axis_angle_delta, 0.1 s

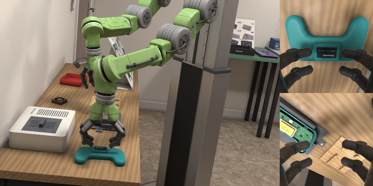R 398 -78 897, -13 0 -99, 6 -100 -1, 55, tips 18 -36 136, 18 35 135, -18 36 136, -18 -36 136. L 574 271 834, -1 -1 -100, 85 -53 0, 48, tips 18 32 131, 18 -32 131, -18 -32 131, -18 32 131. Base. Camera 1200 1224 1380, -59 -75 -30, -80 59 11

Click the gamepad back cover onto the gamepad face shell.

right position: -0.2 -3.7 -0.1; rotation: -0.03 -0.04 -1.00 21.8; gripper: 5.5; thumb: 0.0 0.0 0.0; index: 0.0 0.0 0.0; middle: 0.0 0.0 0.0; ring: 0.0 0.0 0.0
left position: 0.0 0.0 -0.8; rotation: 0.21 -0.98 0.07 0.1; gripper: 4.9; index: 0.0 0.0 0.0; middle: 0.0 0.0 0.0; ring: 0.0 0.0 0.0
base: 0.0 0.0 0.0
